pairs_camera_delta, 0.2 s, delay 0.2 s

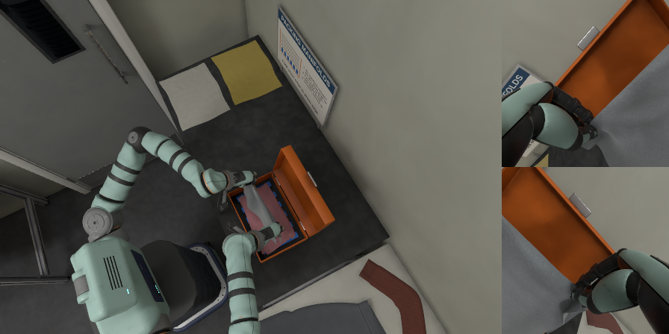R 80 214 1033, 23 25 94, 87 -48 -8, 0, tips 17 40 102, 19 50 106, 4 39 102. L -2 57 1098, 23 25 94, -87 48 8, 0, tips 11 -38 102, 18 -46 105, 2 -45 104. Base. Camera 1319, -7 -33 -94

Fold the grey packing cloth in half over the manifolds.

R: position x=+38 y=-20 z=+8 rotation rx=+0.2 ry=+0.4 rz=+1.7 thumb thumb_x=-1 thumb_y=+21 thumb_z=-12 index index_x=-2 index_y=-22 index_z=-11 middle middle_x=+0 middle_y=-2 middle_z=-2 | L: position x=+43 y=-19 z=+16 rotation rx=+0.2 ry=+0.8 rz=+1.7 thumb thumb_x=+5 thumb_y=-23 thumb_z=-13 index index_x=-2 index_y=+18 index_z=-9 middle middle_x=+1 middle_y=+8 middle_z=-4 | base forward=+0 left=+0 turn_left=+0.0
